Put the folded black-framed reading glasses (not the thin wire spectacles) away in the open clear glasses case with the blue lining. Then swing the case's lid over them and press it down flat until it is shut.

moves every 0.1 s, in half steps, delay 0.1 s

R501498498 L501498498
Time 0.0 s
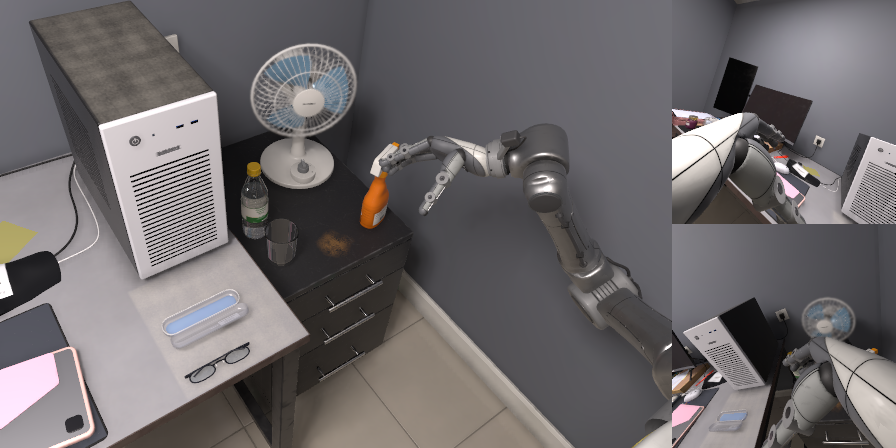C547 R549667428426554460454502589104t509490633i525612635m507613635r489613631e651709406 L461659294483543589594534502104t509510633i525388635m507387635r489387631e502567237

Ri499500500m500498500
Ri497500500m499479498r500489501
Ri494500500m498453484r499455493
Ri493500499m500443458r499437468
Rm501460455r500448443
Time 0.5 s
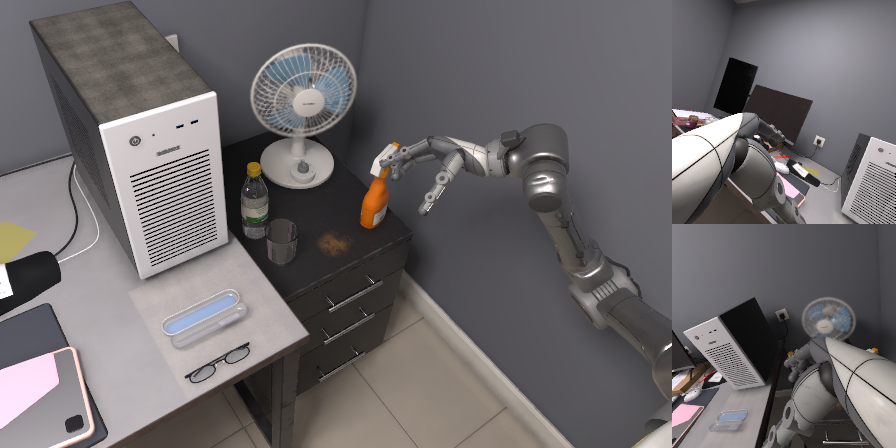C547 R549667428426554460454502589081t509490633i519612635m505563616r488566621e651709406 L461659294483543588594534502104t509510633i525388635m507387635r489387631e502567237

Rm502484469r500478451
Rm501496488r501496478
Rm500499493r501500493
Rm500500495r501500497
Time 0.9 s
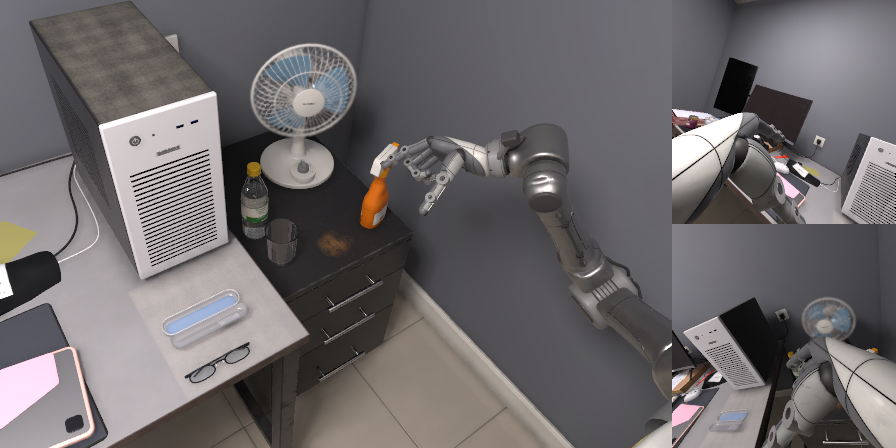C547 R549667428426554460454502589073t509490633i517612634m507547584r489543574e651709406 L461659294483543588594534502104t509510633i525388635m507387635r489387631e502567237

hold
R495504493t501505501i500492502
R479516482503498497500t501508501i499488502
R459532467505496494500t502510500i500487501
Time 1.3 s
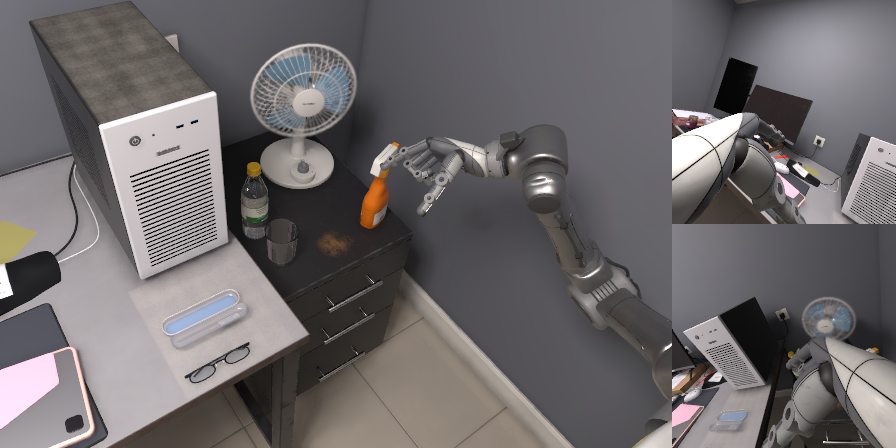C547 R547669427427555460454502589065t509495634i516605636m507547581r489543572e650710405 L461659294483543588594534502104t509510633i525388635m507387635r489387631e502567237

R442544454507496492500t502510500i500489499
R432554447507496492500t502510499i500490495
R429556444505496491500t502510496i500490492
R429556444506494490500t502510492i500491490
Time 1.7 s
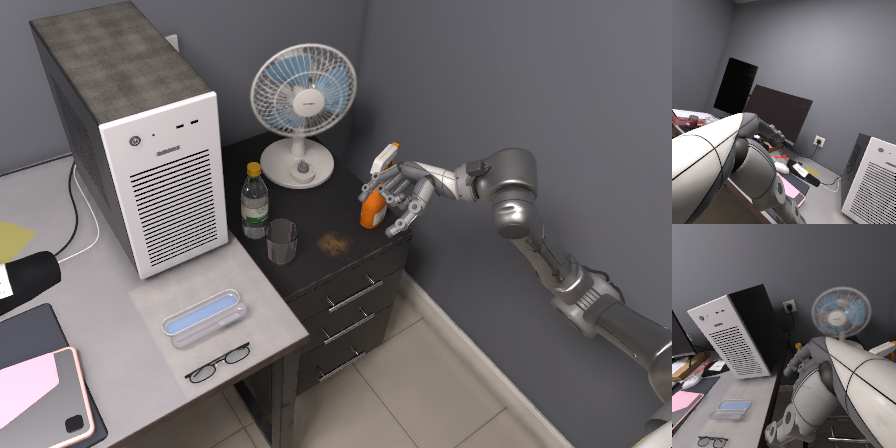C547 R534680417431561461451501587043t512509633i516589631m507547581r489543572e641714402 L461659294483543588594534502104t509510633i525388635m507387635r489387631e502567237

R429556444508494491500t502510490i500491493
R431556445508494491500t502509492i500491496
R431556442505496491500t502510496i501490499
R429556444507496492500i501495500
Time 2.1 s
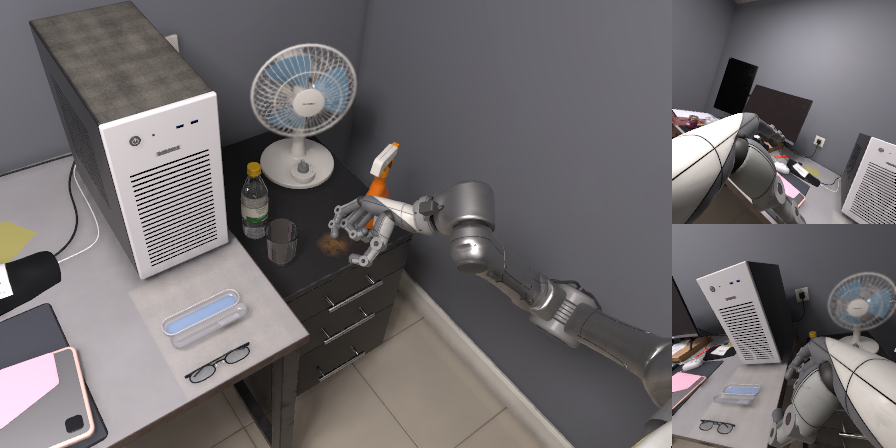C547 R521690407437567461448501585027t515520623i517578624m507547581r489543572e633717399 L461659294483543588594534502104t509510633i525388635m507387635r489387631e502567237

R429556444507494492500t501505500i501495500
R431554445508494491500t500504500
R431554445508496491500t501505500
R431554445507496492500t499498499i500497499m500500499
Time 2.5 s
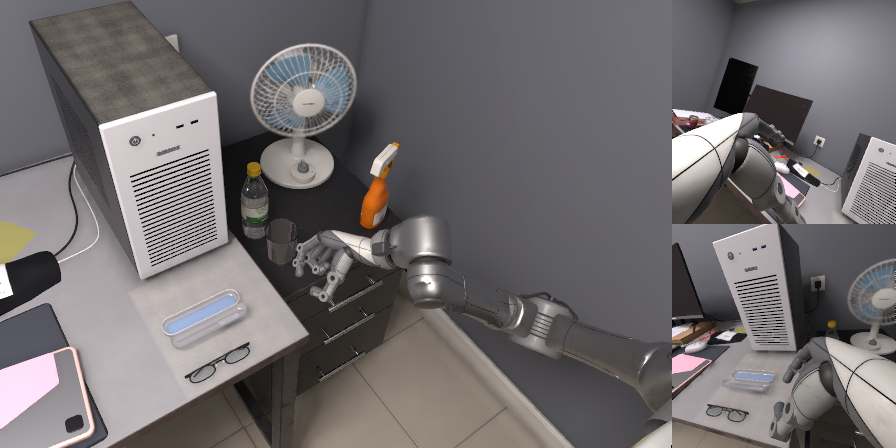C547 R504704394443573462445500583016t516527622i518572624m507547581r489543572e619721392 L461659294483543588594534502104t509510633i525388635m507387635r489387631e502567237

R431556445505494491500t500501500i500499500
R438550449505496491500
R450540460505496494500t500505499i500497499r500500499
R468526472505498497500t500501500i500501500m500500501r500501500
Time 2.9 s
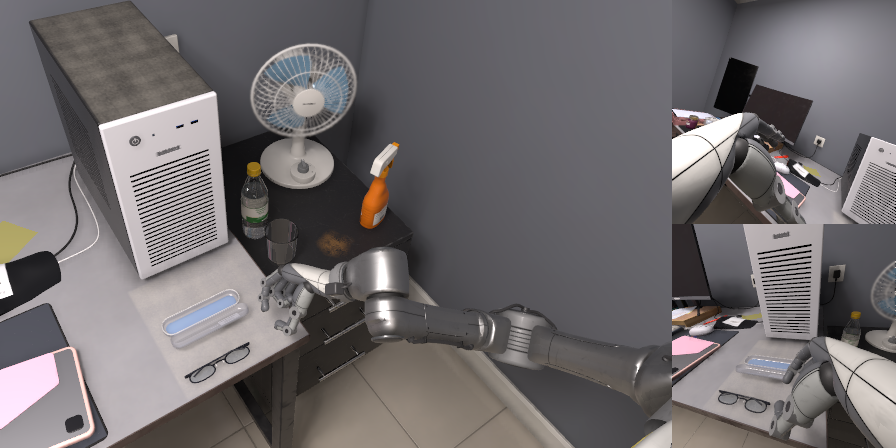C547 R492714385449578463442501581015t516528622i518571623m507547580r489543572e610722387 L461659294483543588594534502104t509510633i525388635m507387635r489387631e502567238

R488512487t500501500r500501500
R498502496500500500500r500500501
Rr500499500
hold
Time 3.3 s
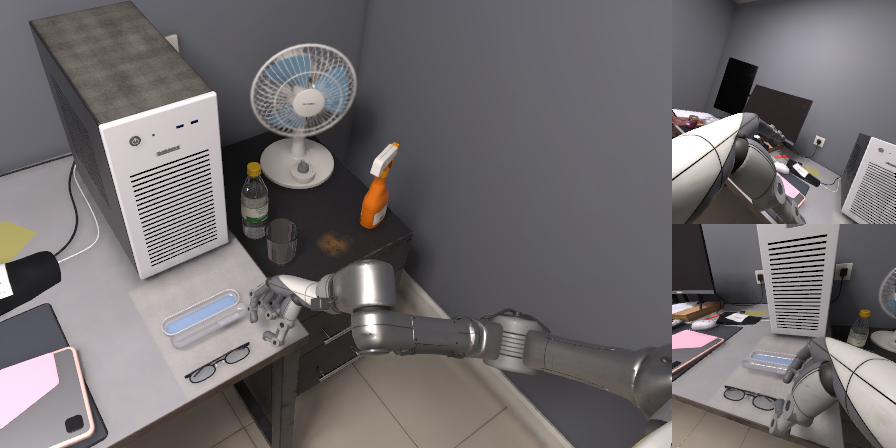C547 R489717382450579464441500581014t516530622i518572623m507547580r489543571e607722385 L461659294483543589594534502104t509510633i525388635m507387635r489387631e502567237

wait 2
R506496500
hold
R504496501
hold
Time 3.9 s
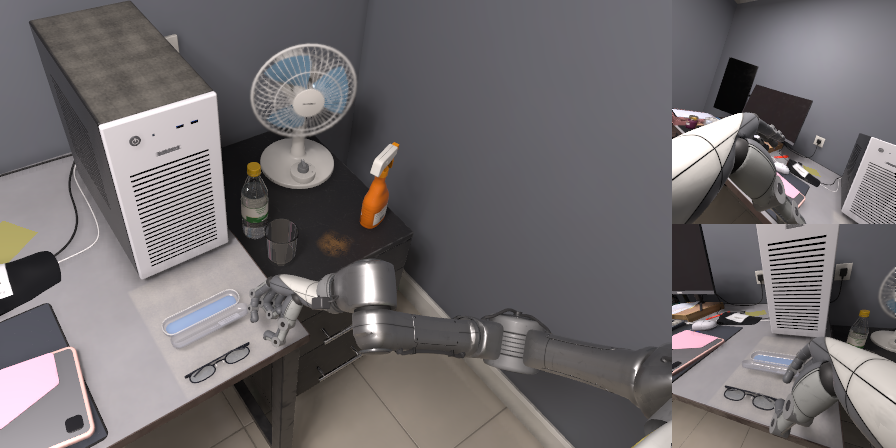C547 R490716382450579464441500581014t516530622i518572623m507547580r489543571e607722385 L461659294483543589594534502104t509510633i525388635m507387635r489387631e502567237

hold
R485512490e495488512
R470524479e488478516
R459534475e484472518
R460536476e481478510
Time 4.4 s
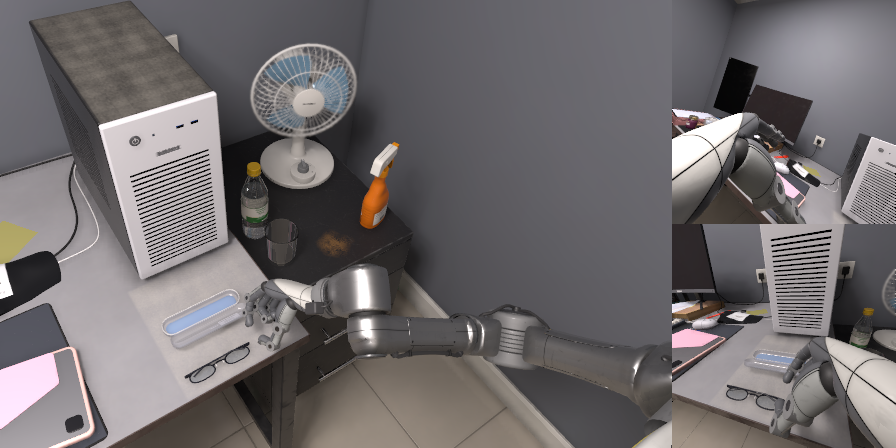C547 R487719380450579464441500581014t516530622i518572623m507547580r489543571e606720387 L461659294483543589594534502104t509510633i525388635m507387635r489387631e502567238

R468536482e485484508
R479534487e492488509
R491530498e499494504
R497528500e503504497
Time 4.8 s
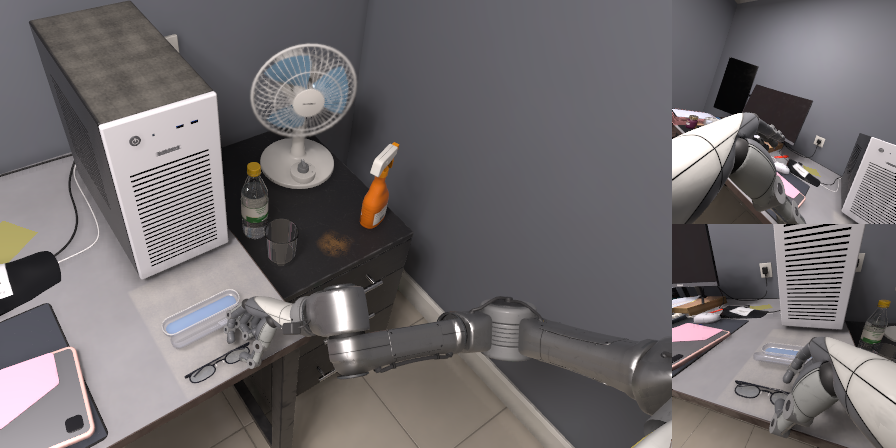C547 R479728376450579464441500581014t516530622i518572623m507547580r489543571e603716389 L461659294483543589594534502104t509510633i525388635m507387635r489387631e502567238

R502522501
R501516498
R503514500
Rt500501501i500498500m500500499
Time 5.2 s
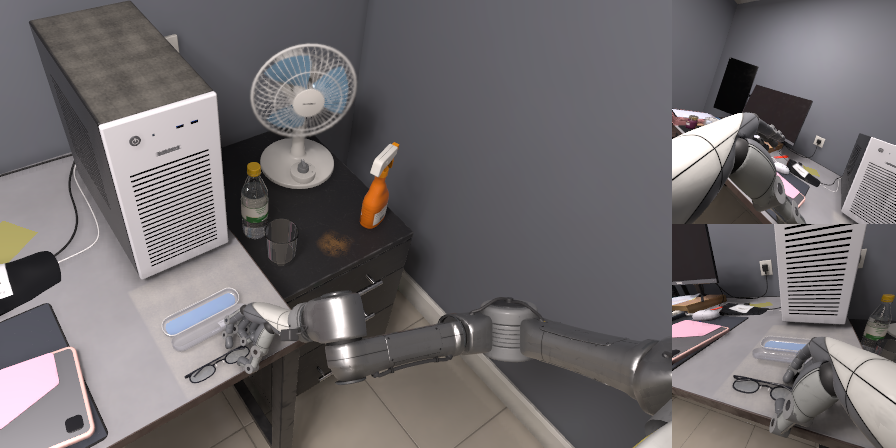C547 R479731376450579464441500581013t516530621i518572623m507547580r489543571e603717388 L461659294483543589594534502104t509510633i525388635m507387635r489387631e502567238

Rt500503500i500495499m500500497r500501498
Rt500506500i500492498m500500496r500500497
Rr500500497
Rt500506500m500500497r500500497
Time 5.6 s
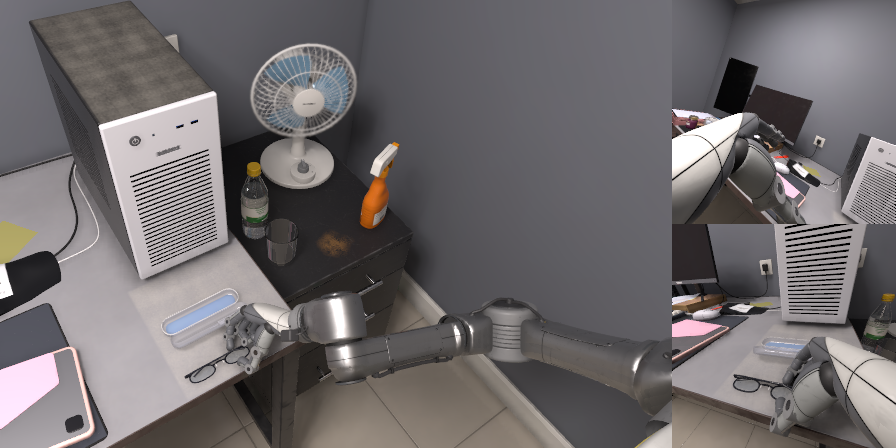C547 R479731376450579463441500581009t517532620i518567622m507547577r489543569e603717388 L461659294483543589594534502104t509510633i525388635m507387635r489387631e502567238

R500506503t500506500i500497499m500500497r500500497
R500500503t500507499m500500497r500500497
Rt500507499i500497499m500500497r500501497
R502500501t500507499i500496499m500500497r500501497
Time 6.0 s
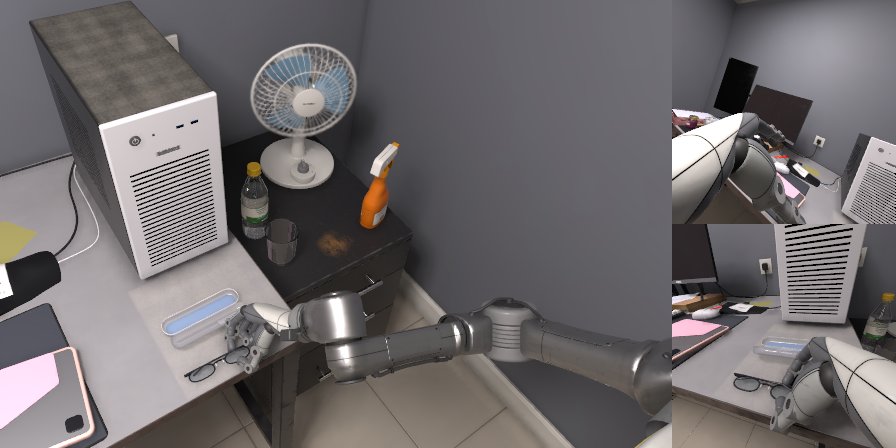C547 R479731376450579464441501581008t517533621i519566622m507547573r489543565e603717389 L461660294483543589594534502104t509510633i525388635m507387635r489387631e502567238

Rt500506499m500500497r500501497
Rt500507499i501495499m500500497r500501497
Rt500507498m500501498
Rt500507498i501494498m500501498r500501499
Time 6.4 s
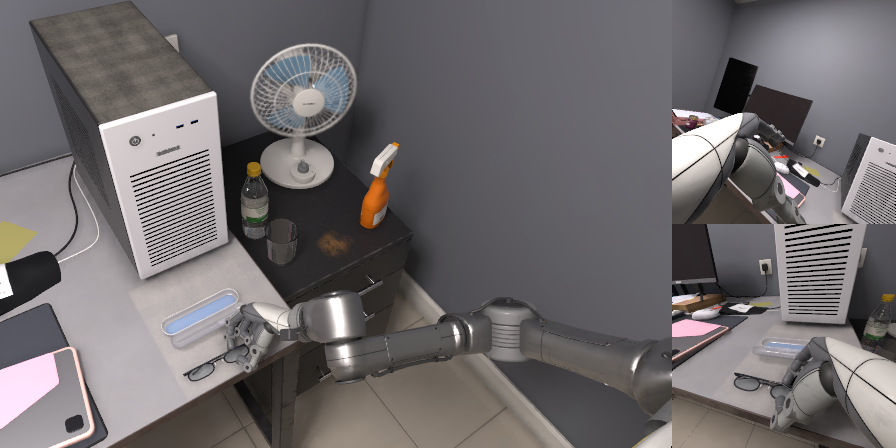C547 R479731377450579464441500581007t517534622i519566622m507547569r489545561e603717389 L461659294483543589594534502104t509510633i525388635m507387635r489387631e502567238

R503498500
R504486498
R504468495
R504440495t500505499i500497499m500501500r500501499
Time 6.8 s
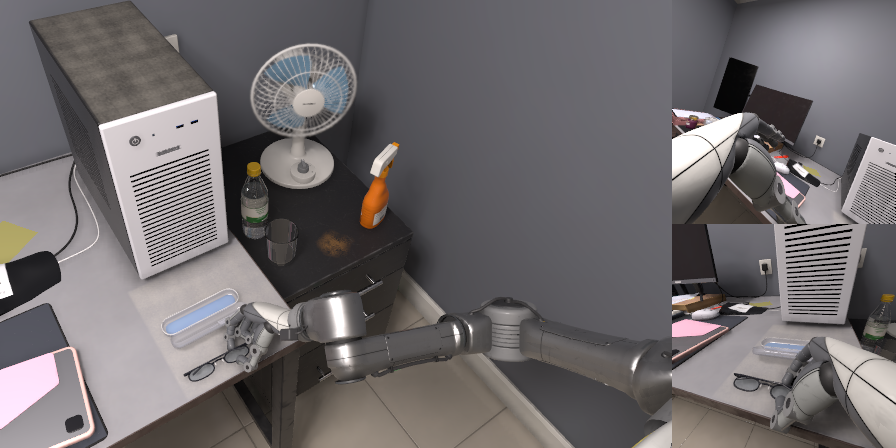C547 R479730377450579464441500581008t517533622i519566623m507548568r489546561e603717389 L461659294483543589594534502104t509510633i525388635m507387635r489387631e502567238

R502422501t500503500i500499500m500500501r500500501e480460523
R490422526t500503499m500500502r500500502
R478440553t500503499m500499503r500499503
R467464575t500504499i500497499
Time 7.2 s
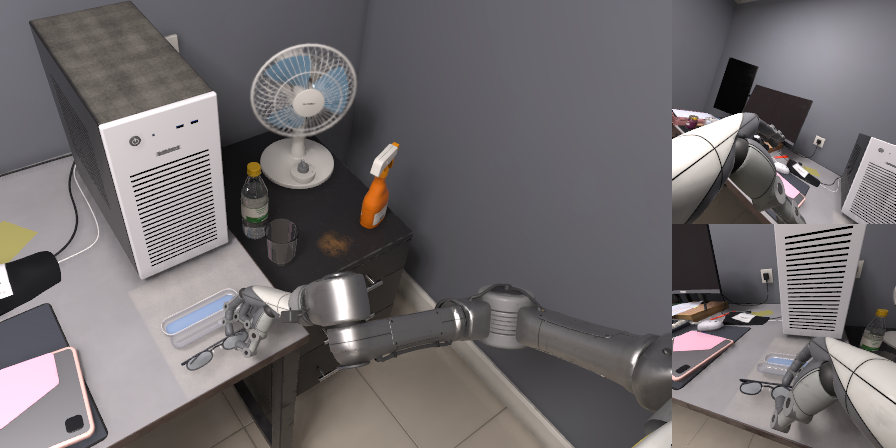C547 R477715379450579464441500581008t517534622i518567623m507548569r489546562e599707394 L461659294483543589594534502104t509510633i525388635m507387635r489387631e502567237

R462486583t500504499m500500502
R463502585t500505499i501496499
R467512577t500505498i501495498m500500499r500500499e482470508
R480524554t500506498i501494498m500501498r500501498
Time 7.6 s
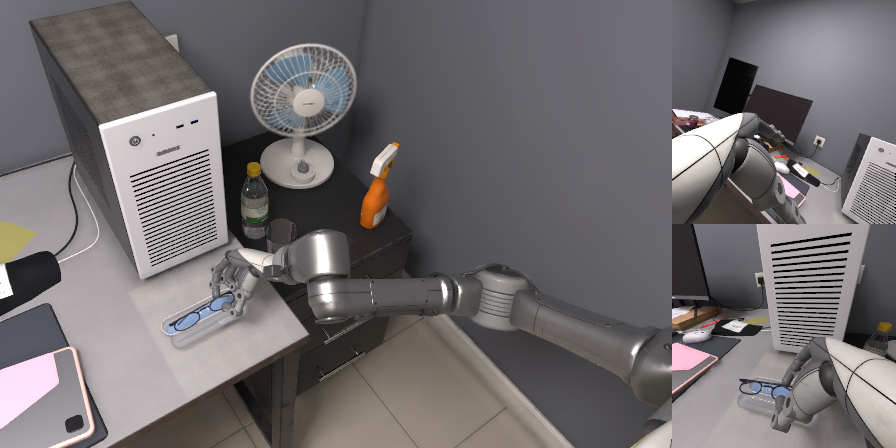C547 R469713396451579463441501581007t517534622i518567623m507548571r489545563e594700396 L461659294483543588594534502104t509510633i525388635m507387635r489387631e502567238

R489534531t500507498m500501497
R496526510t500508497i501493497r500501498
Rt500505498i501495498
Rt500503499i500497499m500500501r500499500
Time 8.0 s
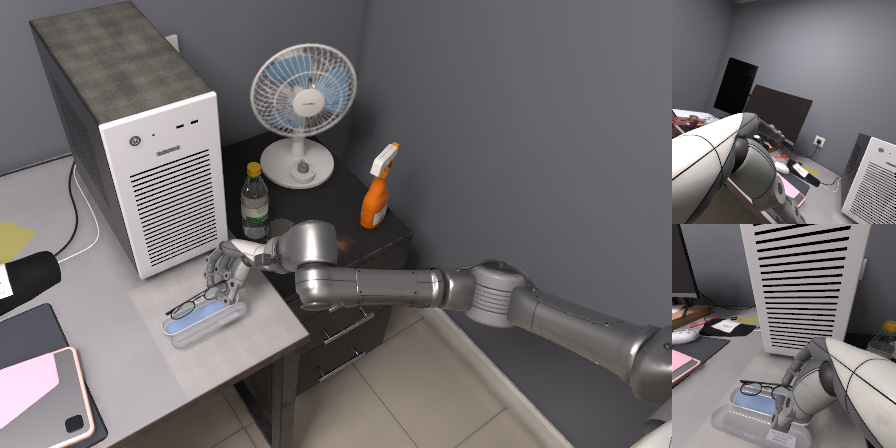C547 R466718402450579464441500581008t517534622i518567623m507549568r489546561e594700396 L461659294483543589594534502104t509510633i525388635m507387635r489387631e502567238

R504498498t500503499m500499502r500499502
R503500500m500499503
R506514502500494500500t500504499r500500502
R507528504500488500500
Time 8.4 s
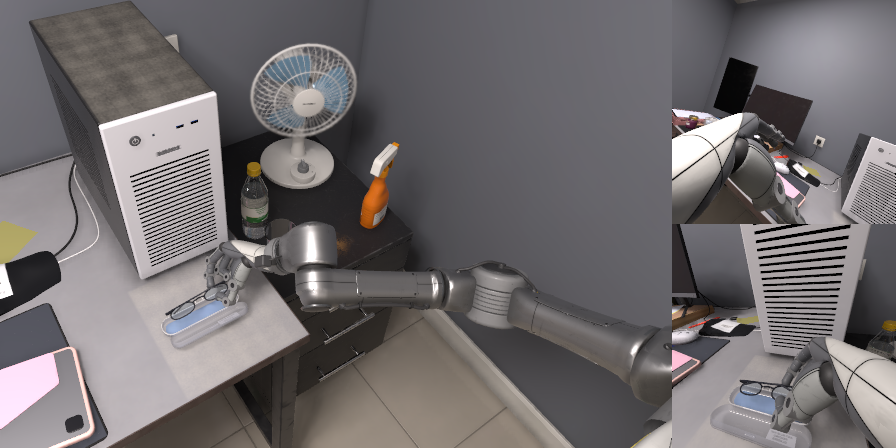C547 R467719402450579464441500581007t517534622i518567623m507548570r489546562e594700396 L461659294483543589594534502104t509510633i525388635m507387635r489387631e502567238

R506532502500490500500
R504526501
R501520498
R503516500
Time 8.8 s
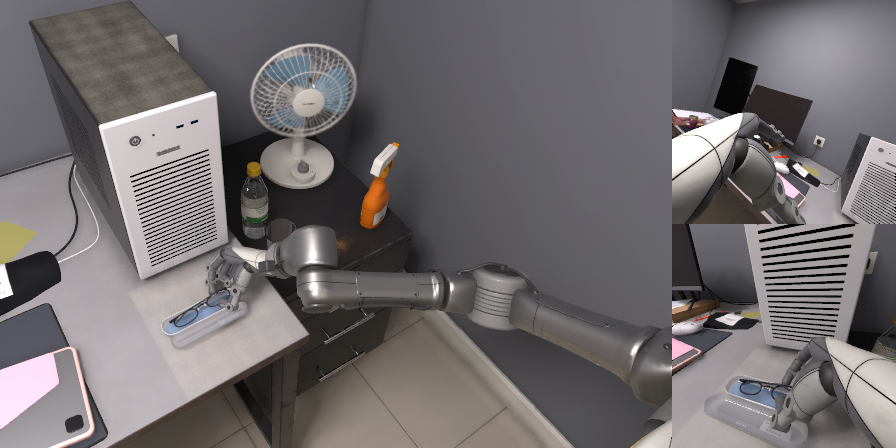C547 R467725402453579461436500577007t517534622i518567623m507548571r489546563e595702395 L461659294483543589594534502104t509510633i525388635m507387635r489387631e502567238

R503508500
hold
hold
Rt500504498m500500501r500499501
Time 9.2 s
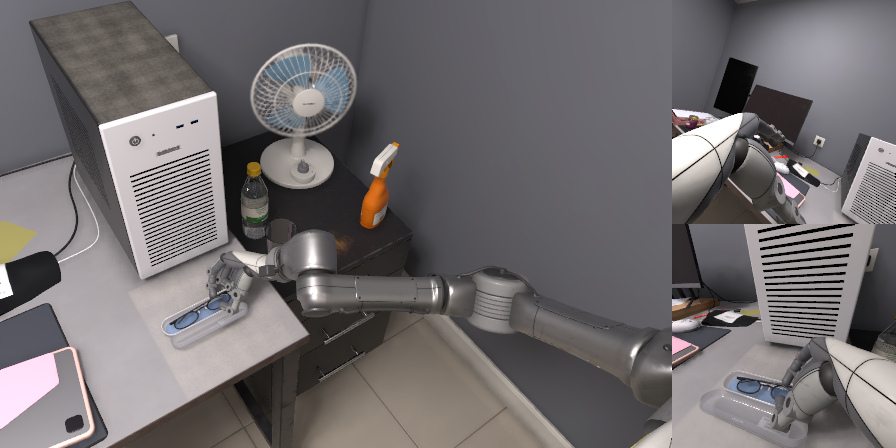C547 R467727402453579461437500577007t517534622i518567623m507548571r489546563e595703395 L461659294483543589594534502104t509510633i525388635m507387635r489387631e502567238

Rt500503499
Rt500501500i500499500m500500499r500501500
Rt500499500i500501500m500500499r500501499
R500500500
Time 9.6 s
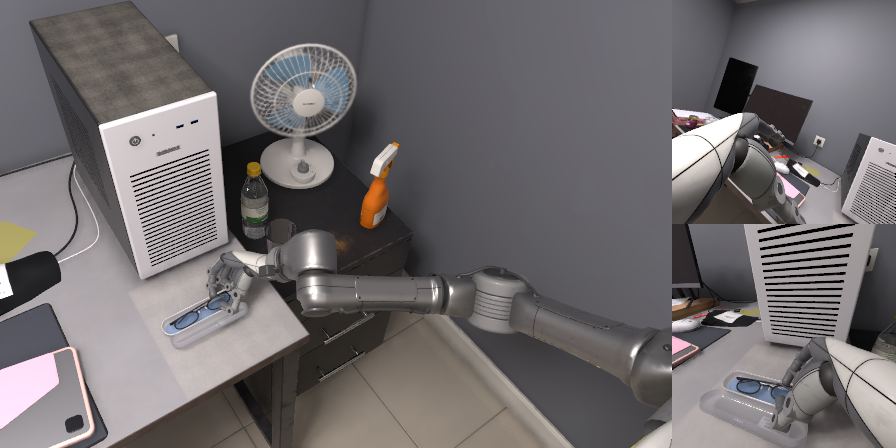C547 R467727402453579461437500577007t517534622i518567623m507548571r489546564e595703395 L461659294483543589594534502104t509510633i525388635m507387635r489387631e502567238

Rt500499500i500501500
Rt500498500i500502500
R503498500t500497501
hold
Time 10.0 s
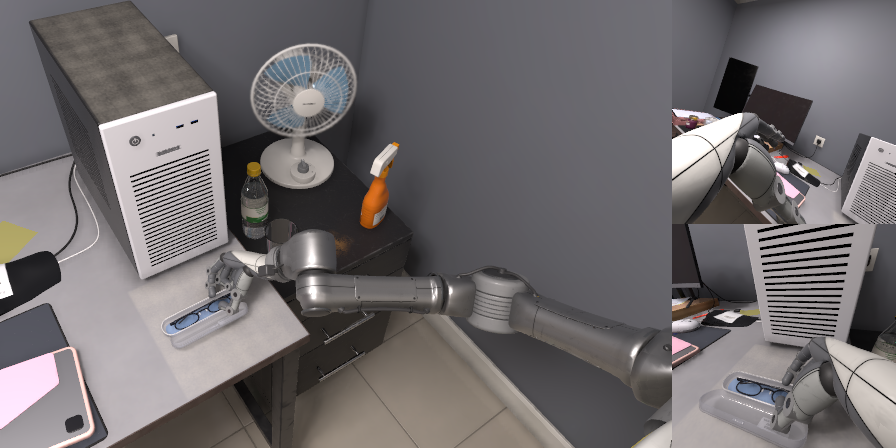C547 R467727402453579461437500577009t517533622i518569623m507548571r489546563e595703395 L461659294483543589594534502104t509510633i525388635m507387635r489387631e502567238

Rt499496501
hold
R502496501
R500478503
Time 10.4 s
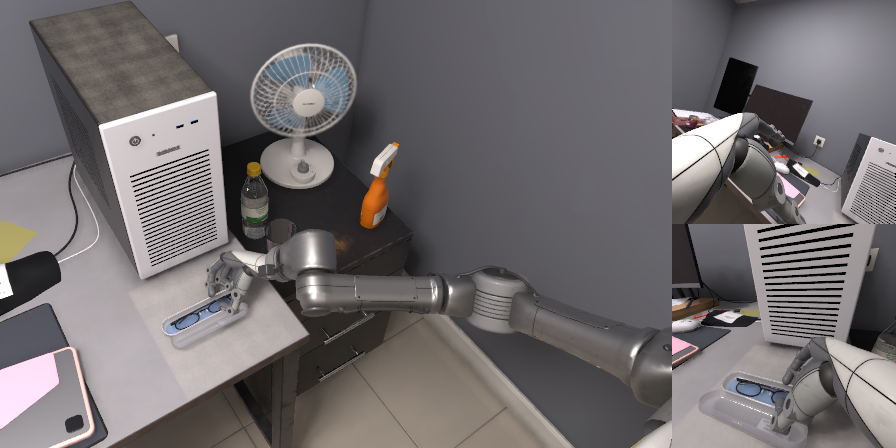C547 R467727403453579461437500577011t517531622i518569623m507548571r489546563e595703395 L461659294483543589594534502104t509510633i525388635m507387635r489387631e502567238

R500460500501500498500t500497501
R506454490503506487500t500500499i500501500m500500503r500499503
R514464481505514476500t500501499m500499506r500499505
R517476475508516473500m500500506r500499505e470462501
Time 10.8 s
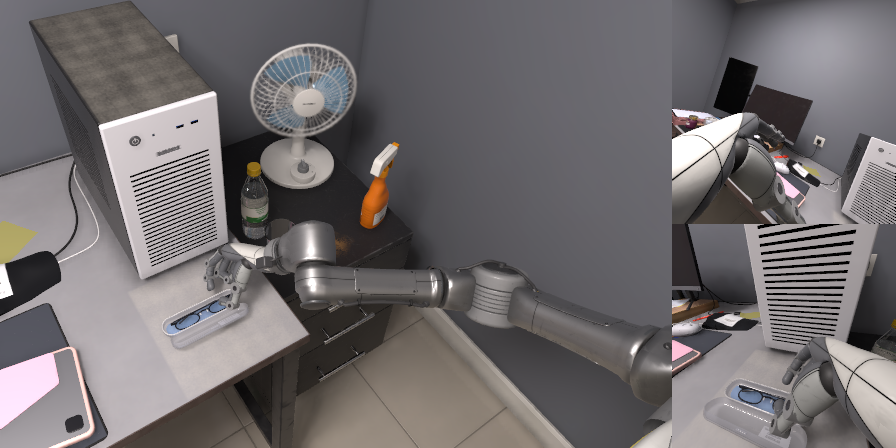C547 R467721402455581462438502578014t516529623i518570623m507548572r489545564e594699396 L461659294483543589594534502104t509510633i525388635m507387635r489387631e502567238

R515486476505514476500t500501500m500500505r500499505
R512492484503508484500m500500503
Rm500500502
hold
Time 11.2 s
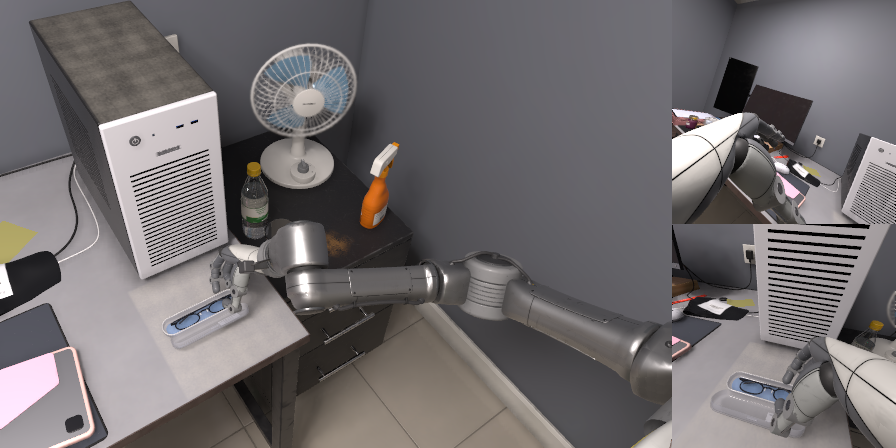C547 R470719398465589469447508584012t516530622i518570623m507547579r489544571e589694396 L461659294483543589594534502104t509510633i525388635m507387635r489387631e502567238

hold
Rt500500501i499502502
Rt498493507i498511509
Rt495479512i497526512
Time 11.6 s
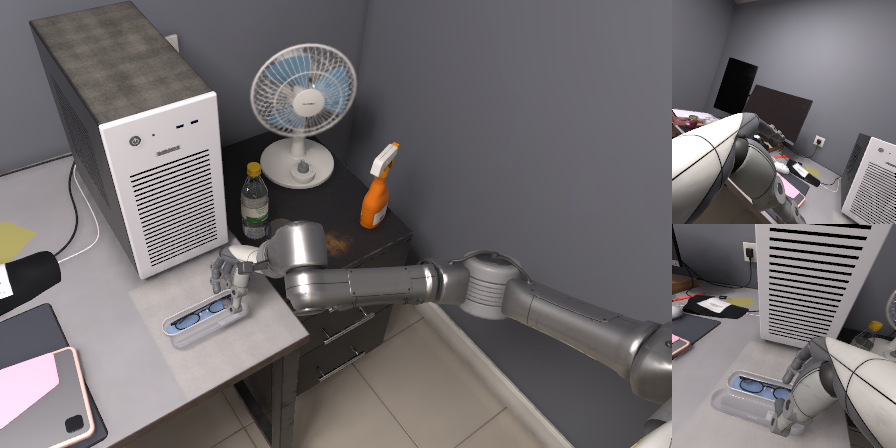C547 R470719398466589469446508584016t516529625i517575628m507547580r489544571e589694396 L461659294483543589594534502104t509510633i525388635m507387635r489387631e502567238

Rt494466510i499530509
Rt495470504i501524502
Rt497482499i501515498
Rt499492498
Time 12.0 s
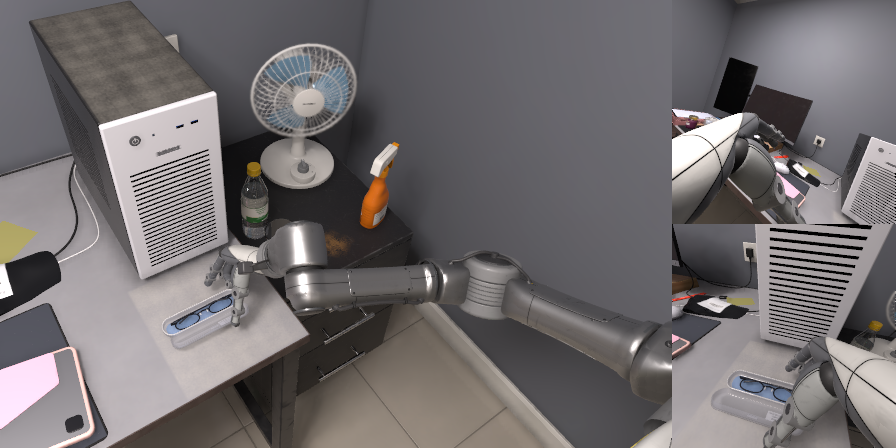C547 R470719398466589469446508584067t509494634i516607636m507547580r489544571e589694396 L461659294483543589594534502104t509510633i525388635m507387635r489387631e502567238

hold
hold
R503514500503500503500t501504501i500496501
R504528498507498504500t501506501i500495501
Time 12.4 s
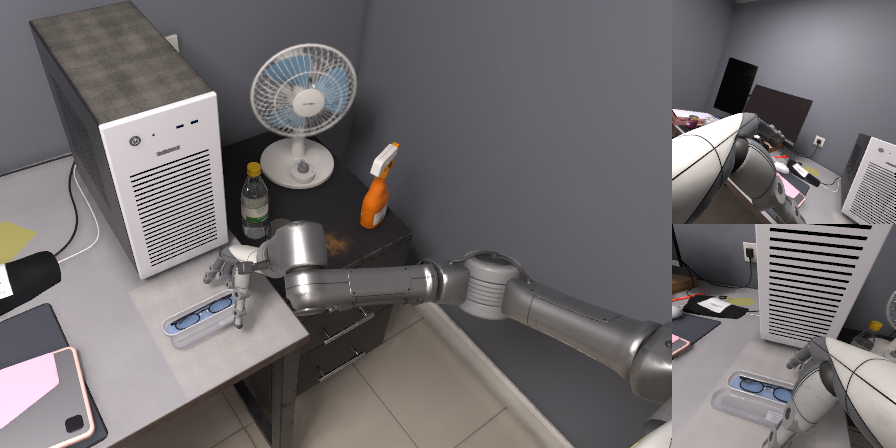C547 R470719398465589470446507584070t509492634i516609635m507547580r489544571e589694396 L461659294483543589594534502104t509510633i525388635m507387635r489387631e502567238

R505536497507498504500
R505532497506498505500t501503500i500501499
R504520498t501502499
Ri500504498
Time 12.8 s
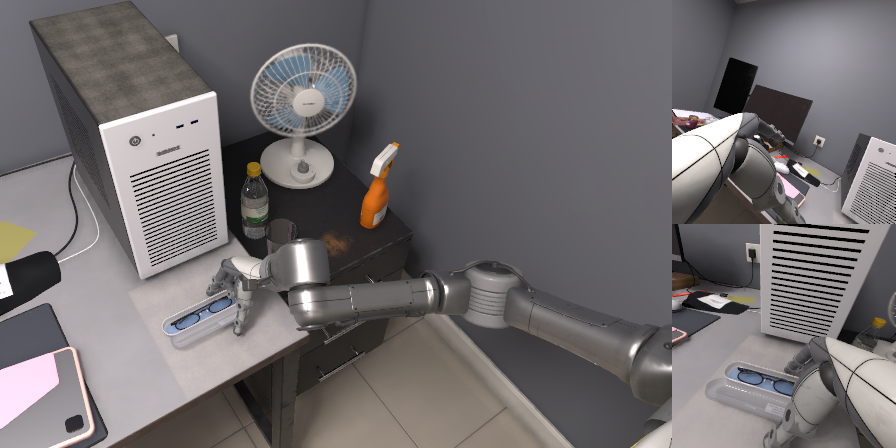C547 R471726398463589473445502584060t510498634i516601637m507547580r489544571e591699394 L461659294483543589594534502104t509510633i525388635m507387635r489387631e502567238

R501500498t500502500i500505499
Rt500507501i500499500m500500498r500500498
R503498500t500500501i500506498m500500501r500500501
Rt500498500i500501499m500500501
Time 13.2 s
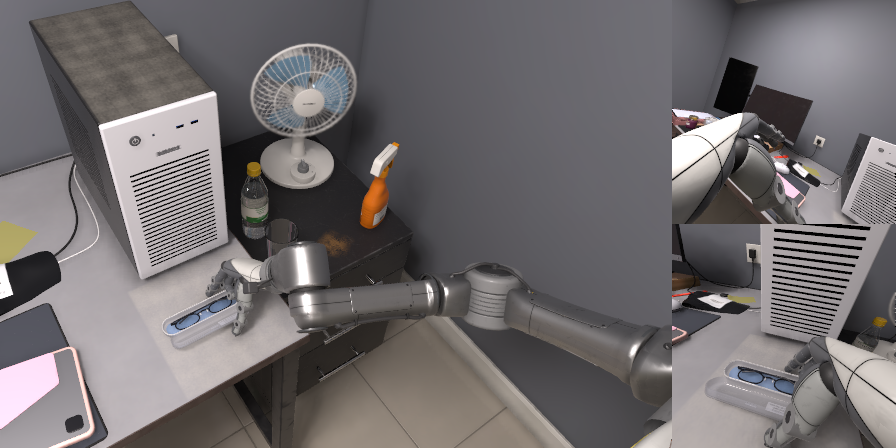C547 R471726398463589473445502584057t511502634i516602637m507547579r489544570e591699394 L461659294483543589594534502104t509510633i525388635m507387635r489387631e502567238

Rt500499500i500503500r500500501
R503496500t500506500i500496501m500500498r500500498
Rt500499499i500500499m499500500r500499500
Rt500498500i500501500m500500501r500500501
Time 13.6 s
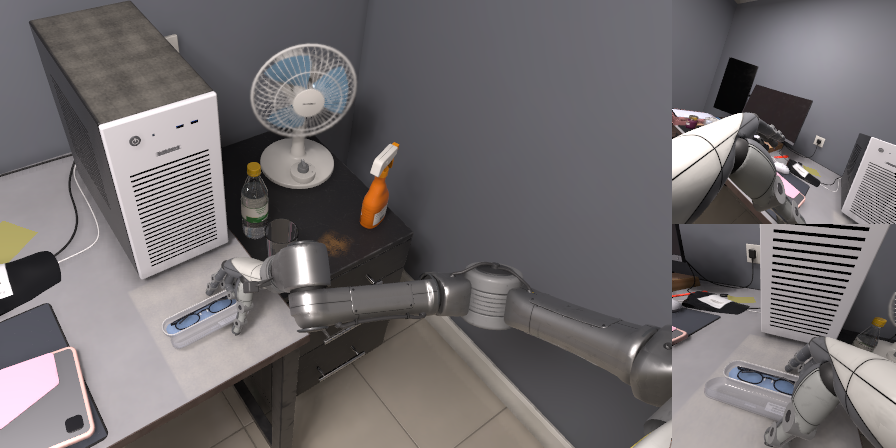C547 R471726398463589473445502584056t511503634i516602636m507547579r489544570e591699394 L461659294483543589594534502104t509510633i525388635m507387635r489387631e502567238

R503498500t500502500i500497500m500500499r500500499
Rt500498500i500499500m501500500r500500501
Rt501502500
R503498500498500499500t501503500i500499499m500500501r500500501
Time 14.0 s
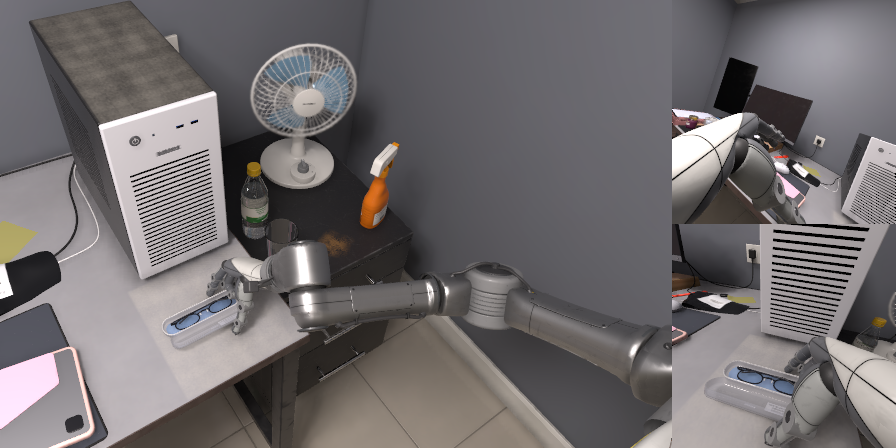C547 R471726398463589473445502584058t510501634i516603636m507547580r489543572e591699394 L461659294483543589594534502104t509510633i525388635m507387635r489387631e502567238

R502496501497500497500t501503500
R500494503495500496500t501503500i500497500
R500494503494500495500t501503500i500496500
R500494503491500495500i500496500
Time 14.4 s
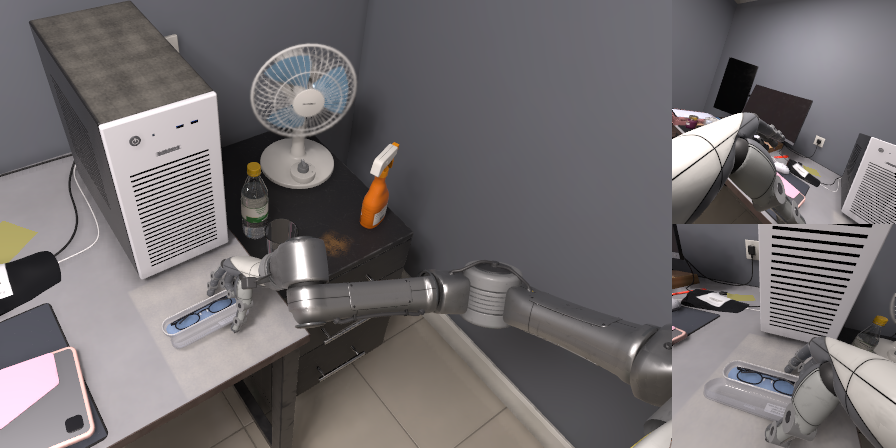C547 R471726398466589470445507583051t511505634i517599636m507547580r489543572e590698394 L461659294483543589594534502104t509510633i525388635m507387635r489387631e502567238

R500494503493500496500t501503500i500496500
Rt500501500i500499500
Rt500507500i500494500m500500498r500500498
Rt500512500i500488501m500500496r500500497
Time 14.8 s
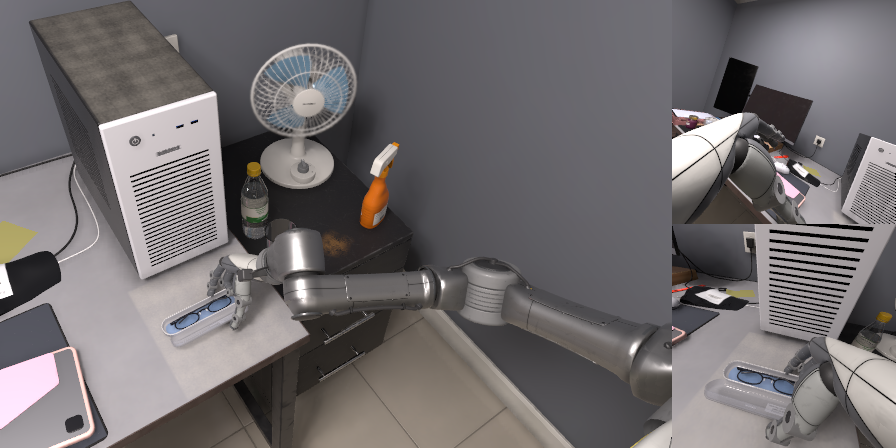C547 R470725399467589467445510583049t511507634i517597636m507547580r489543571e589696395 L461659294483543589594534502104t509510633i525388635m507387635r489387631e502567238

Rt500514499i500486500r500500497
Rt501515499i501485500m500500497r500500497
Rt500513499i501486499m500500497r500500497
Rt501514499i501486498m500500497r500500497
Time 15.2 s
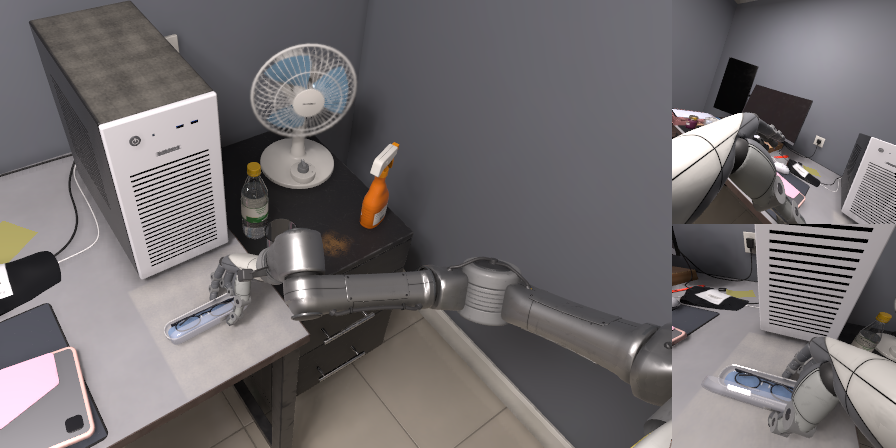C547 R470725399467589468445510583031t513519634i517584636m507547575r489543567e589696395 L461659294483543589594534502104t509510633i525388635m507387635r489387631e502567238

R499496504492500493500t501513499i501487498m500500497r500500497
R495494512481498486500t501513498m500500497r500501497
R490494518473498479500t501514498i501487498m500500497r500501497
R489494519469498478500t501515497m500500497r500501497
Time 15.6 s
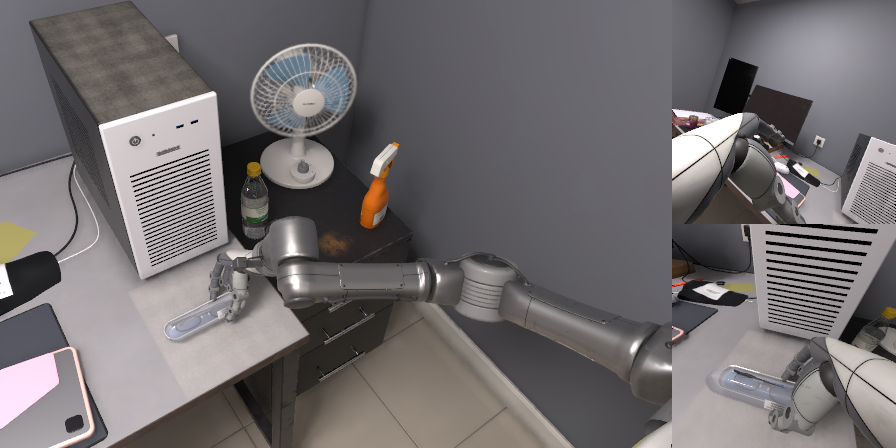C547 R469724400475587457446525580025t514521634i517578635m507547571r489544563e584690394 L461659294483543589594534502104t509510633i525388635m507387635r489387631e502567238

R489496519469500478500t500514498i500492499m500501497r500501498
R490500518470500477500t499504499i499502500r500502499
R495498512478500483500t500503500i500498500m500500501r500501501
Rt500504500i500496500m500500503r500500502
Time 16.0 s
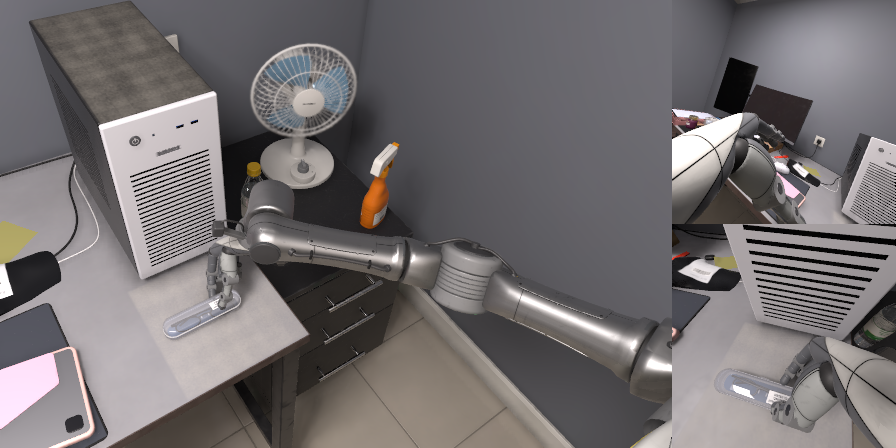C547 R467724403489578439451549572016t515530633i517574634m507548568r489546561e572677387 L461660294483543588594534502104t509510633i525388635m507387635r489387631e502567238

Rt500505499i500494499
Rt500508499i500493499
Rt501510498i501491498
Rt500511498i501490498m500500499r500500499
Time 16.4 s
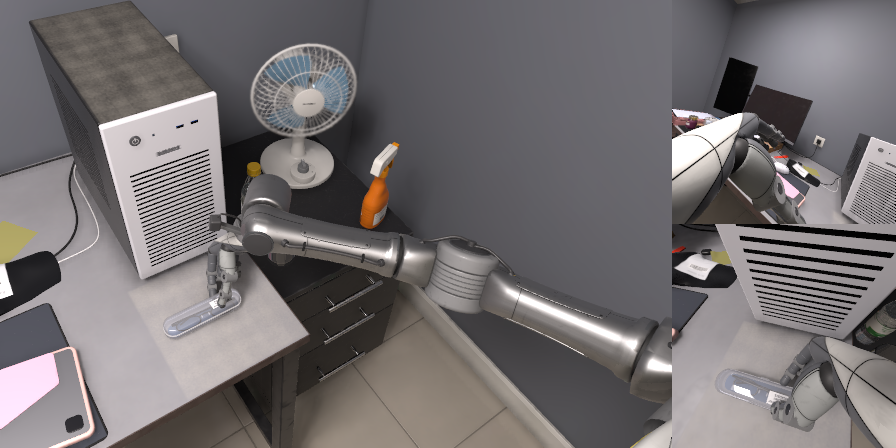C547 R468724403489578439452550572014t515530634i517572635m507548571r489546563e571677387 L461659294483543589594534502104t509510633i525388635m507387635r489387631e502567238

R503496497t501513497i502488497m500500498
R502498494t501514496i501488497r500501498
Rt501514496m500500498
R503498497t501514496
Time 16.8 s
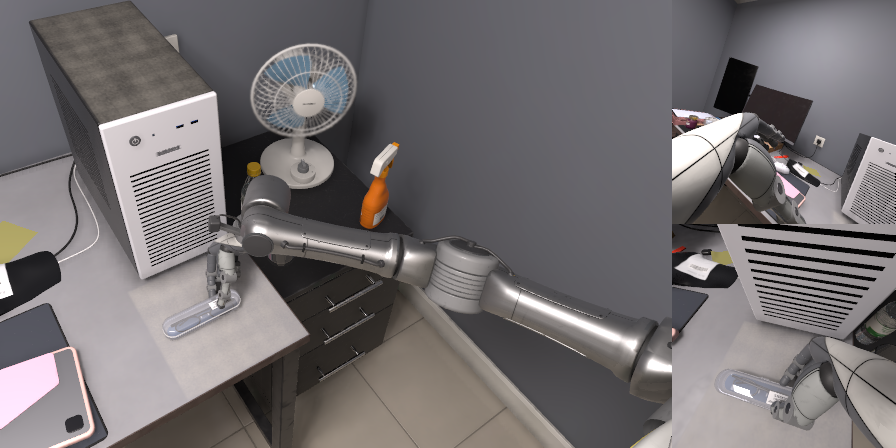C547 R467724403489578439452549572013t515530634i517572635m507548569r489546561e571677387 L461659294483543589594534502104t509510633i525388635m507387635r489387631e502567238

Rt501514496
Rt501514496
R503496500502500501500t500509498i501492499
R503494500509500505500t500502500i500498500
R502490501515500510500t500499500i500501500
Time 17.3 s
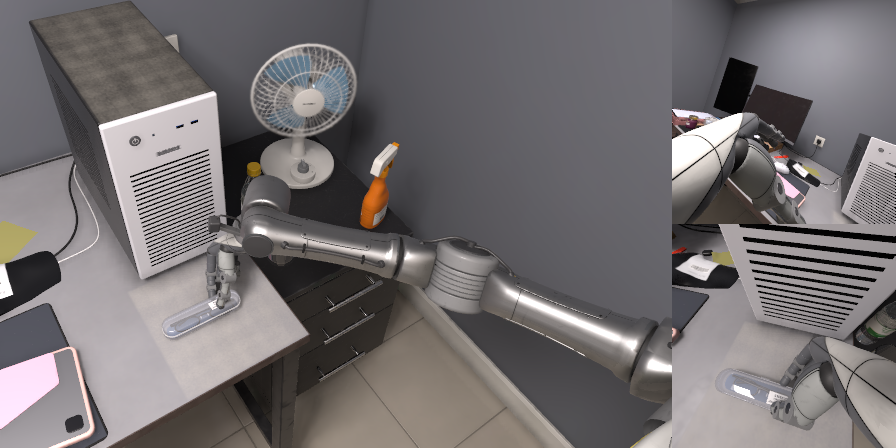C547 R467724403488580441451547573014t515530634i516572635m507548568r489547561e572678388 L461659294483543589594534502104t509510633i525388635m507387635r489387631e502567238

R503490503515500513500
R502488504517500514500t500499500i500501500e528518519
R499490507524500518500t499495500i500504500m500499503r500499503e527520521
R494488510530500521500t499494500i500506500m500499506r500499505
